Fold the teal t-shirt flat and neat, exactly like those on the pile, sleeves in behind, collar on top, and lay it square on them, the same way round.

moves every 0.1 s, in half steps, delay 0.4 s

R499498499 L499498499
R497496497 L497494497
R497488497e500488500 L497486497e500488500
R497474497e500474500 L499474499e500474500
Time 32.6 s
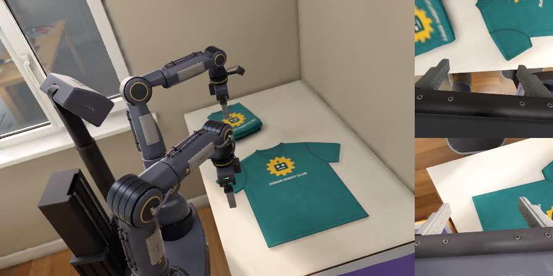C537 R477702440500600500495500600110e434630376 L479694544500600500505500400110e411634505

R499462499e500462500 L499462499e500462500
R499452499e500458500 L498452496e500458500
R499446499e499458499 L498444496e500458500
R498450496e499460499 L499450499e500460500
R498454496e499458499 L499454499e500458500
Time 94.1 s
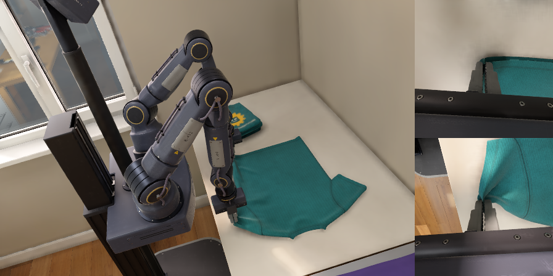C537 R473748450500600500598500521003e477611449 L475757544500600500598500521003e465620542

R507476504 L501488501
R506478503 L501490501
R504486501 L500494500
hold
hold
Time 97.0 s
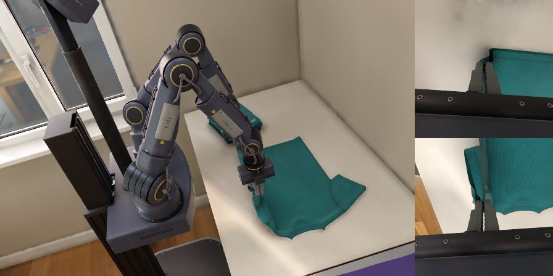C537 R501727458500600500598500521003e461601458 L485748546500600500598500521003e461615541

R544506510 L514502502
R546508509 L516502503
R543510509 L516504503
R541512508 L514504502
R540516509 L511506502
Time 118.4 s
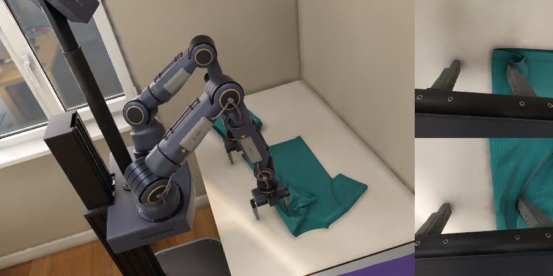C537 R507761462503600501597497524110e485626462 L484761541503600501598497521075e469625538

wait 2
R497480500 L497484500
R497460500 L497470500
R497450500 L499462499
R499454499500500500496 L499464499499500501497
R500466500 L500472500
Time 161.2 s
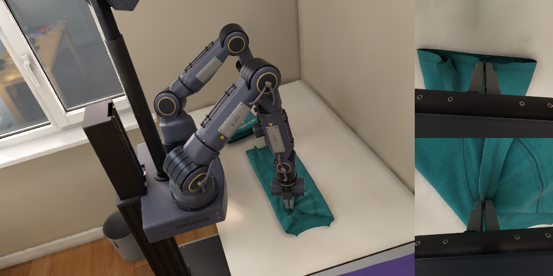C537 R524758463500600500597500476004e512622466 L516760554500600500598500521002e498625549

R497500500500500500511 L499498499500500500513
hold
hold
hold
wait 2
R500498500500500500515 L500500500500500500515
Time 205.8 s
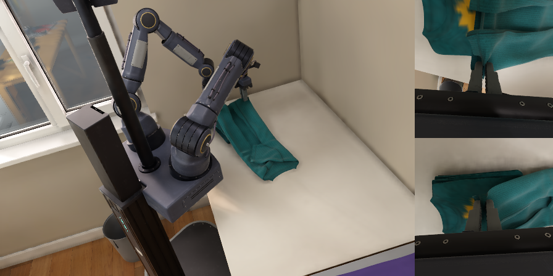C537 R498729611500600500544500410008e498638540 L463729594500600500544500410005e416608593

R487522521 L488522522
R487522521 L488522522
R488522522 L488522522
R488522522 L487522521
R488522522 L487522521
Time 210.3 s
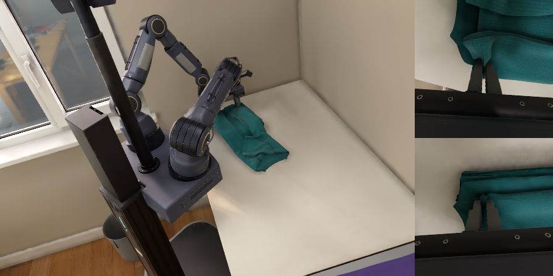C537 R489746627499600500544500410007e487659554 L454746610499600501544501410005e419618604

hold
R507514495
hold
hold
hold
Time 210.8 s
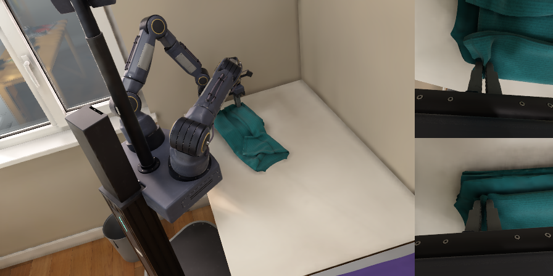C537 R489746627499600500544500410007e487659554 L454746610499600501544501410005e419618604

hold
hold
hold
hold
hold
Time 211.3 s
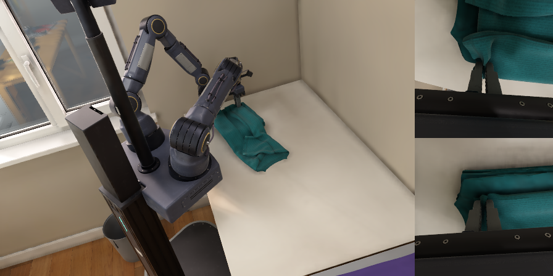C537 R489746627499600500544500410007e487659554 L454746610499600501544501410005e419618604

hold
hold
R510510495 L510512495
R510506495 L510506495
R508502497 L507502495
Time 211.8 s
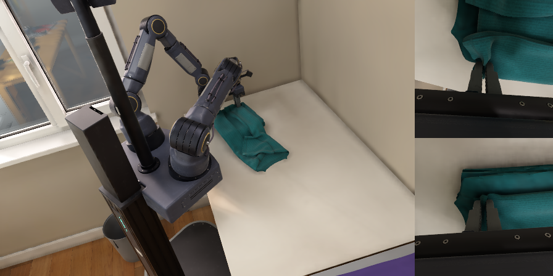C537 R489746627499600500544500410007e487659554 L454746610499600501545502410005e419618604

R505498497 L505500494
L504498496
R503498497
hold
hold
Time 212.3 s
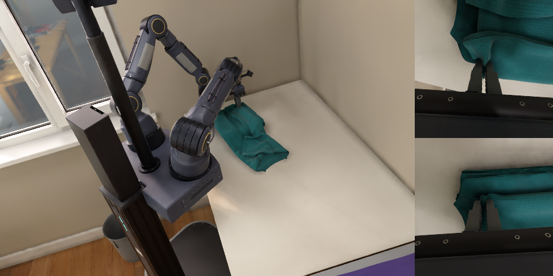C537 R490746627499600500544500410008e488659554 L455746610499600500544501410005e419618604

R500500497500500500509 L498500496500500500510
L498500496500500500509
R500500497
hold
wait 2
R500500497500500500507 L500500500500500500507
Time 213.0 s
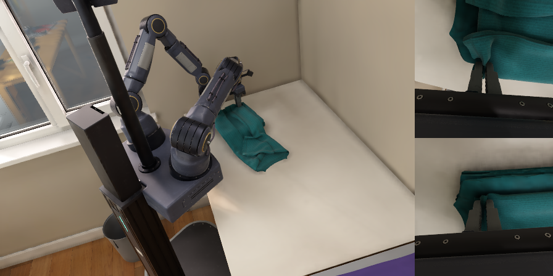C537 R490746627500600500544500410008e488658554 L455745610500600500544500410005e418618604

R497500500 L499500501
R496500504500500500508 L496502504500500500514
R495500506 L495500506
R495500506501500499507 L497500506500500500507
R495500503 L497500506
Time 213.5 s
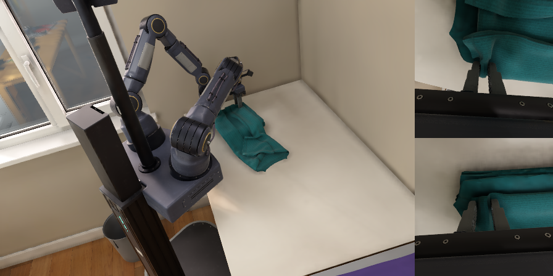C537 R490746627500600500544500410023e487659554 L455745610500600500544500410014e418618604

R496500504500500500508 L496500504500500500507
R496500504 L495500506
R496500504 L496500504
R495498506 L496500504
R495500506 L496498504
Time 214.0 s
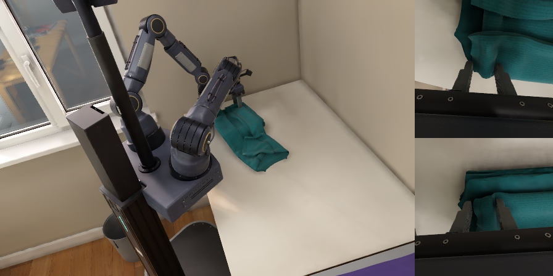C537 R489746629500600500544500410046e485660555 L454746612500600500544500410042e417618605

L497498503
hold
hold
R500498497501500501492 L500500497501500499493
hold
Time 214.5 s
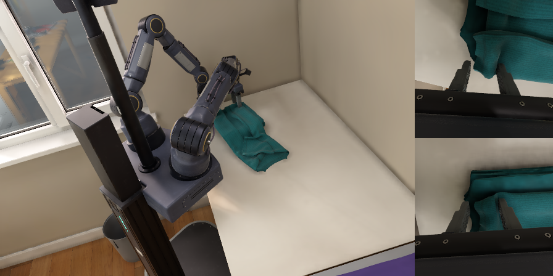C537 R488746631500600499544499410047e483663556 L453745614500600500544500410042e416618606

hold
hold
hold
hold
hold
hold
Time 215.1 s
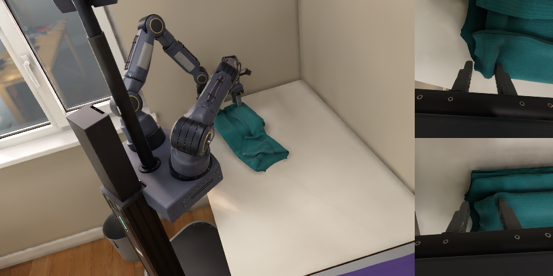C537 R488746631500600500544500410039e483663556 L453746614501600500544500410035e416618606

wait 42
R500500497501500499492 L499500499500500500493
R501498496 L501500496
R502498491500500500490 L503498494501500501490
R504498490 L502498491
R504498490 L502498491500500500490
R502498491500500500490 L502498491500500500490
R504498490500500500490 L502498491500500500491
R504498490500500500491 L502498491
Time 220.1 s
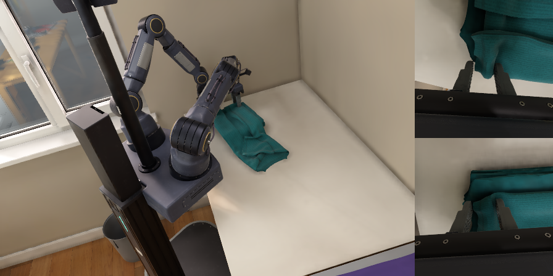C537 R488746630500600500544500410031e484661556 L454746613500600500544500410025e417618605

R504498490500500500491 L502500491
R502498491500500500495 L502500491
R504498490500500500495 L502500491
R504500490 L504500490
R504498490 L504500490
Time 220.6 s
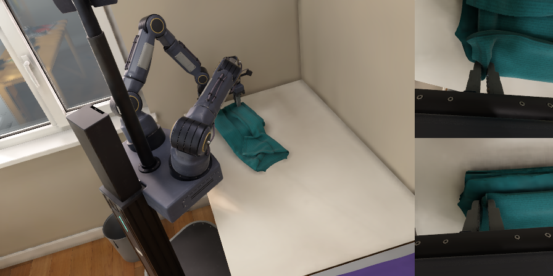C537 R489746628500600500544500410010e486659554 L454745612500600500544500410008e417618604

hold
hold
R500500497
hold
hold
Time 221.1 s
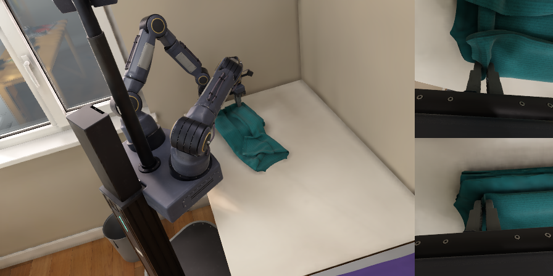C537 R490746626500600500544500410006e488658553 L455745610500600500544500410008e418618603

R503486497 L504486496
R507474495 L508474494
R508466494 L510468492
R508466491 L511468491
R509464490 L512466489
R512464487 L512466487
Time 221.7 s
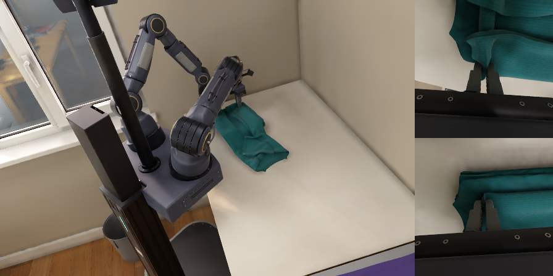C537 R491743626500600500544500410006e488656553 L456743609500600500544500410008e417616603

R513464485 L512466484
R513464482 L512466481
R514464478 L514464478
R514464475 L514464475
R514466475 L516466476
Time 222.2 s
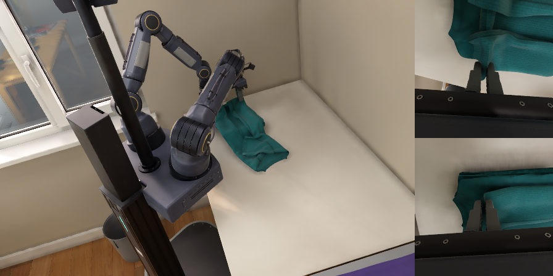C537 R494735624500600500544500410006e491650550 L459735607500600500544500410008e414611600

R516466474 L516466474
R514468472 L516470474
R515470471 L517470472
R515474471 L515474471
R518476471 L515476471
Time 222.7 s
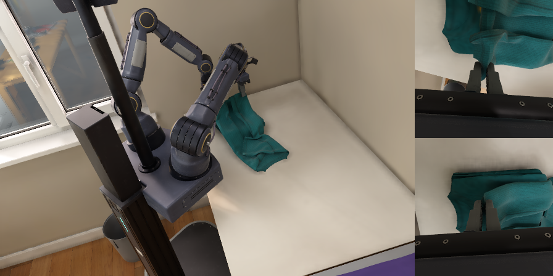C537 R498726618500600500544500410006e495641544 L463726601500600500544500410008e412607595

R517476472 L517478472
R517478469 L518478471e504498496
R515482471 L517482469
R515482471 L515484471
R515484471 L515486471
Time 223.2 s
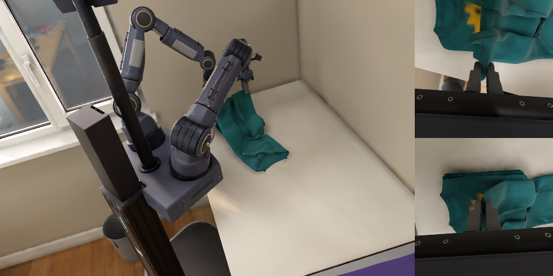C537 R503719611500600500544500410006e499634537 L468719594500600500544500410008e413604591

R514486472 L513488474
R508492483 L508492483
hold
hold
hold
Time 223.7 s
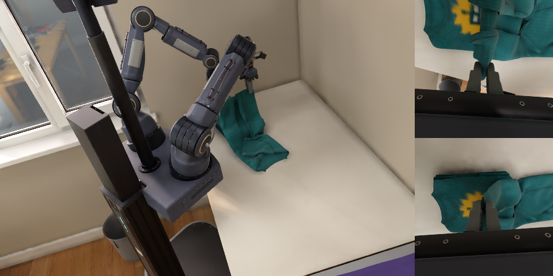C537 R507715604500600500544500410006e502629531 L472715587500600500544500410008e414603588

hold
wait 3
R503486494 L503486494
R508474488 L508474488
R509466484 L509466484
R509464484 L509464484
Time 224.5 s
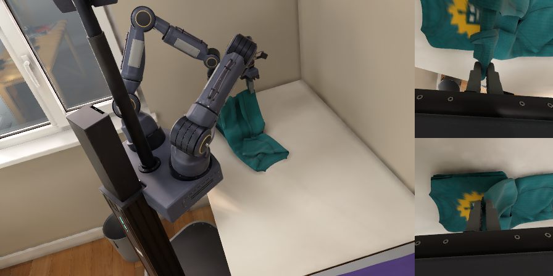C537 R507715603500600500544500410006e502628530 L473715586500600500544500410008e414603588

R511462485 L509462487
R511460485 L509462487
R509458487 L509460487
R508458485500502500500 L508458485500502500500
R508458485 L506458487
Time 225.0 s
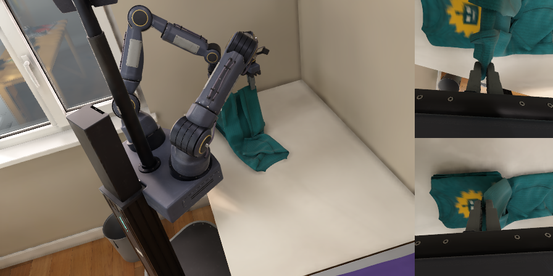C537 R510707600500600500544500410006e503624526 L475707583500600500544500410008e412601586

R506456487 L506456487
R505454488 L508456488
R505456488 L505456488
R505458488 L504458490
R504458490 L504458490
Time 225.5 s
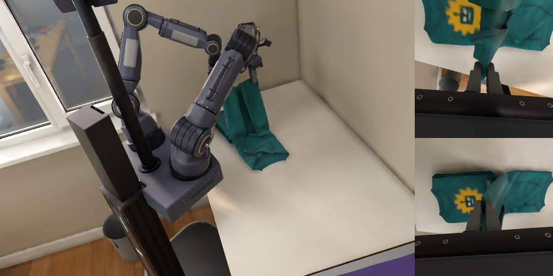C537 R513696597500600500543500410006e502619521 L478696580500600500543500410008e409599583

R502458491 L504460490
R502460491 L502462491
R502464491 L503464494
R503468494 L503466494
R500478497 L500478494
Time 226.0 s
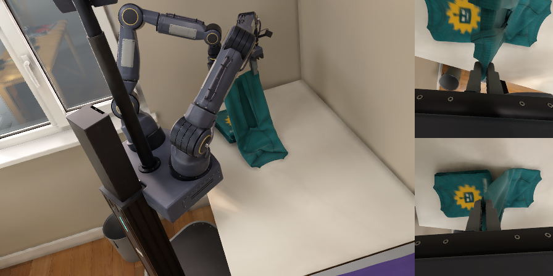C537 R514685594500600500543500410006e501616518 L479685578500600500543500410008e406597581

hold
hold
hold
hold
hold
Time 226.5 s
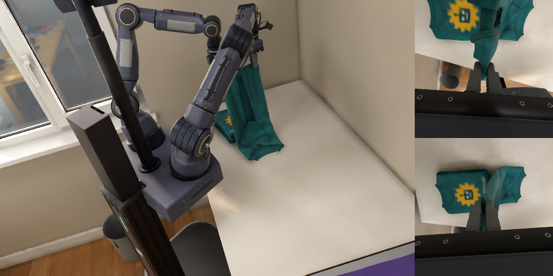C537 R515678594500600500543500410006e500614517 L480678577500600500543500410008e405596580

L497500500
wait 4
R500478494 L498480496496500499500
R500460492 L500460492494500497500
R499450489 L501450490493500496500
R499450486 L502450486493500496500
R501448484 L502450486491500495500
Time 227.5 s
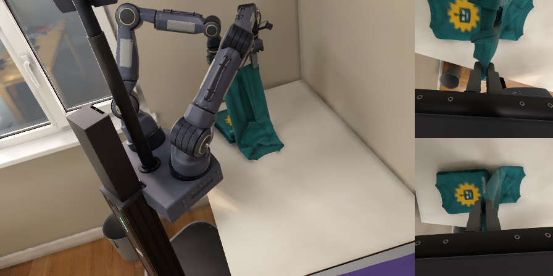C537 R515678593500600499543500410006e500614516 L480678577500600500543500410008e404596580

R502450483 L503450481491500495500
R503454481 L503452481490500496500
R506454478 L504454477490500496500
R506456476 L506458476491500495500
R506460473 L506462473491500495500
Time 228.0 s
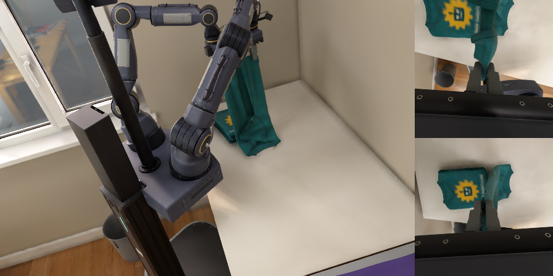C537 R516665590500600500543500410006e498610513 L481665574504600493543492410008e401594580

R507466471 L507466471490500496500
R508470470 L508470470490500496500
R511474467 L511474467491500495500
R513476461 L512476463491500495500
R516476455 L515478457493500496500
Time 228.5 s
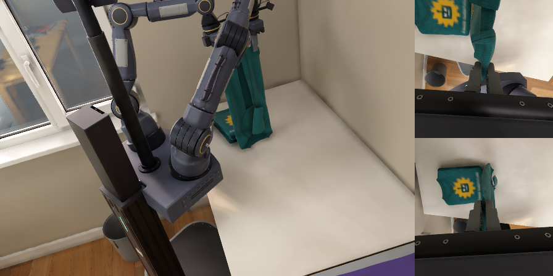C537 R517654584500600500543500410006e497607509 L482654568508598484543482411008e399594579

R517478451 L517480451491500498500
R520480448 L521480449490500496500
R523482448 L523482448491500495500
R524484446 L523484445493500496500
R524486443 L524486443493500496500
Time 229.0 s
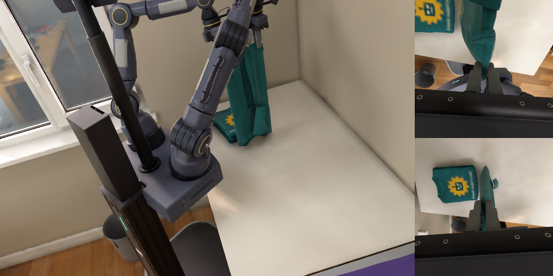C537 R521648575500600500543500410006e497604501 L486648558511597477542474413008e402594578

R523488445 L523490445491500495500
R520492448 L523492448491500495500
R520496451 L520494451493500496500
R519498452 L519498452493500496500
R517498454 L517498454493500496500
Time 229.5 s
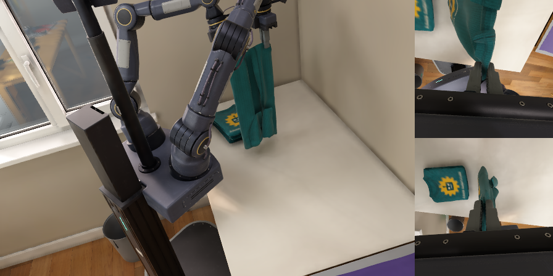C537 R528644561500600500543500410006e496601490 L493644545514594470541466415008e408595575

R516498455 L516500455494500497500
R518500457 L518500457496500496500
R518500457 L518502457496500496500
R516502458 L516502458494500497500
R515502460 L515504460494500497500
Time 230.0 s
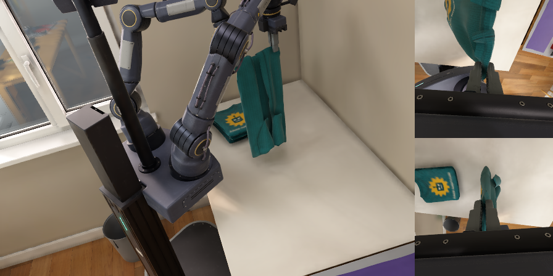C537 R534644548500600500543500410006e494599481 L499644532517591463540460418008e413596571

R515504462 L514504464494500497500
R514504467 L512504465496500496500
R506502478 L506502478497500497500
R498500493
hold
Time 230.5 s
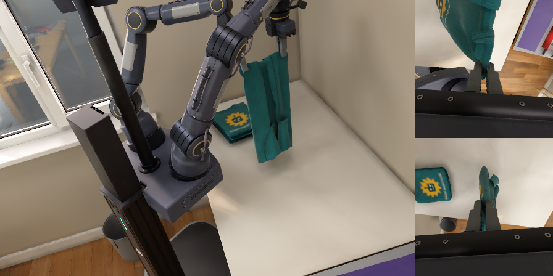C537 R539645537500600500543500410006e492598475 L504645521519589460539455419008e419598568

hold
hold
hold
hold
R493496502 L496498502
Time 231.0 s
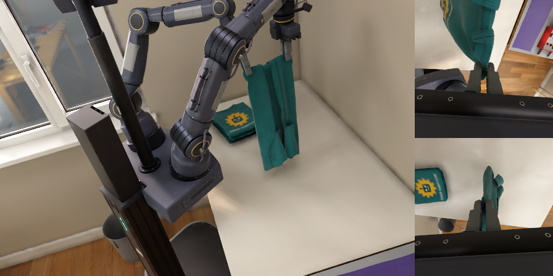C537 R541645534500600500543500410006e491597474 L506645517520588458538453420008e420598567

hold
hold
hold
hold
hold
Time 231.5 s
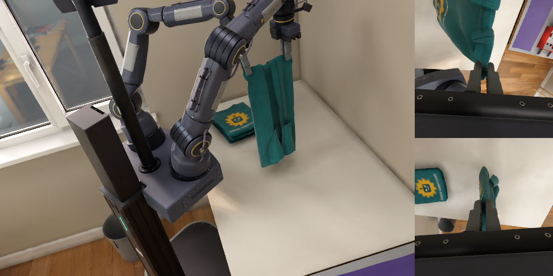C537 R541645534500600500543500410006e491597474 L506645517520588458538453420008e420598567

R497498500
hold
hold
hold
hold
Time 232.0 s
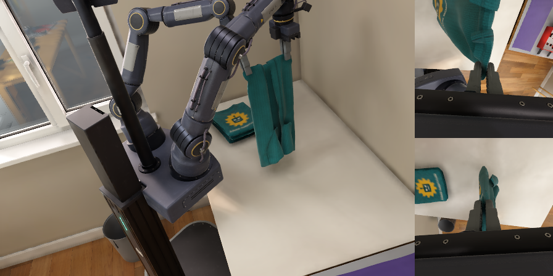C537 R541645534500600500543500410006e491597474 L506645517520588458538453420008e420598567

hold
hold
hold
hold
hold
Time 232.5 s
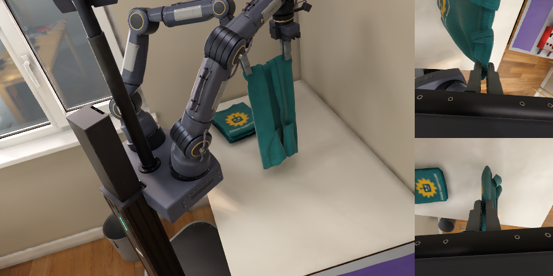C537 R541645534500600500543500410006e491597474 L506645517520588458538453420008e420598567

hold
hold
hold
hold
hold
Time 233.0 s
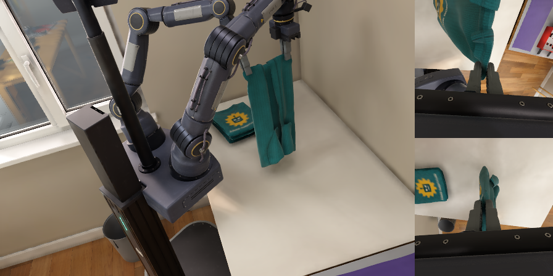C537 R541645534500600500543500410006e491597474 L506645517520588458538453420008e420598567

hold
hold
hold
hold
hold
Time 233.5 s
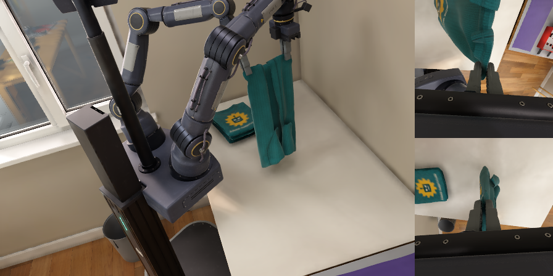C537 R541645534500600500543500410006e491597474 L506645517520588458538453420008e420598567

R491510510 L491510510
R487522521 L486520522501500501500
R483526528 L483526528504500501500
R483526528e512508505 L483526528504500501500
R483528528501500499500 L483528528504500501500
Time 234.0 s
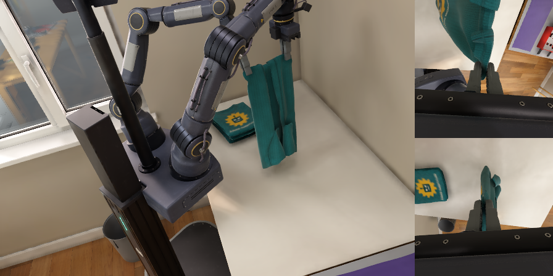C537 R540646534500600500543500410006e492597474 L506646518520588458538453420008e419598567

R483530528 L483530531504500501500
R483528531 L482530529504500501500
R482530532 L480530531506500503500
R482530532 L482530529506500503500
R480532531 L482532532506500503500
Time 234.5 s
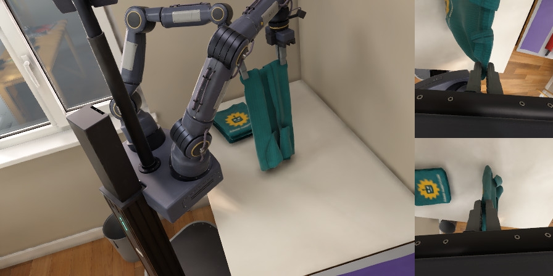C537 R537654542500600500543500410006e494599476 L502654525519590461539457419008e416597571

R480532531 L482534532506500503500
R481534534 L481534534506500503500
R482534532 L481534534506500503500
R482534532 L481536534507500504500
R481534534 L481536534507500504500
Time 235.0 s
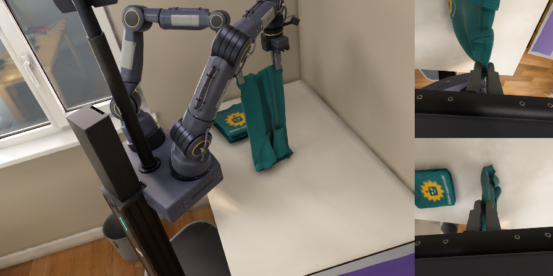C537 R533663550500600500543500410006e496600480 L498663534517592466540462417008e413597574

R479536535 L481536534506500503500
R479536535 L479536535506500503500
R481536534 L479536535507500504500
R481538534 L479538535507500504500
R479538535 L479538535507500504500
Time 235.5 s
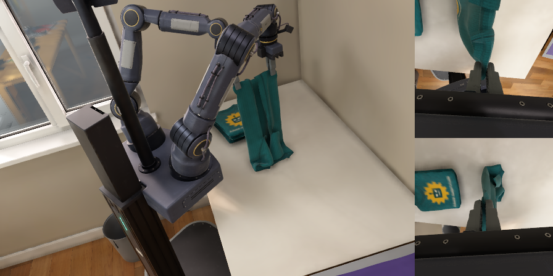C537 R528673559500600500543500410006e500603487 L493673543514595471541468415008e411597576

R481538536 L481538536506500503500
R481538536 L481538536507500504500
R481536536 L481538536509500502500
R479536535 L479536535509500502500
R478538537 L478536537506500503500
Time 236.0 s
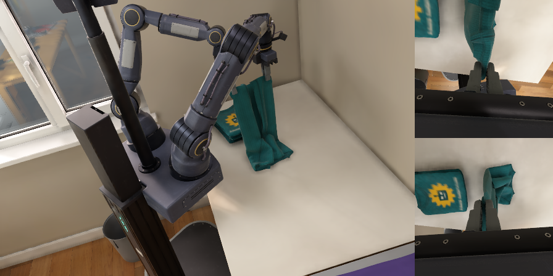C537 R523683569500600500543500410006e502607495 L489683552511597476542474413008e410598579

R479538538 L479538538506500503500
R479538538 L479538538507500504500
R481536536 L479536535507500504500
R479536538 L478538537507498504500
R479534538 L479536538509498502500
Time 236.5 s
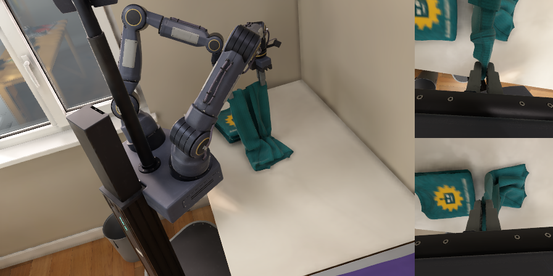C537 R519694579500600500543500410006e504612505 L484693562508598483542481411008e410599581

R479536538 L479536538509500502500
R478534537 L481534536506500503500
R478534537 L479536538507500504500
R479534538 L479534538507500504500
R481534536 L479534535507500504500
